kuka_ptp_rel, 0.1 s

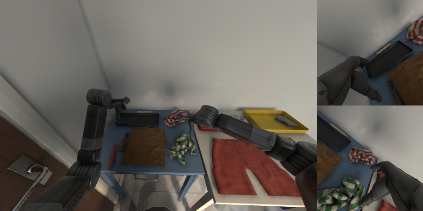R joints 66 44 -71 110 -140 79 -117, 513 -167 912, 0 0 -100, 100 0 0, 96, tips 15 -12 123, 21 106 124, 4 106 125, -13 107 122, -28 104 102. L joints 41 12 -5 102 12 -103 8, 557 237 965, 0 0 -100, -100 0 0, 96, tips 15 12 123, 21 -106 124, 4 -106 125, -13 -107 122, -28 -104 102. Torso joints 301. Base. Head 2 36. Camera 101 2 1403, 78 2 -62, 3 -100 0

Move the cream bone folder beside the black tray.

SET_base({forward 6.8, left 0.0, turn_left 0.00})
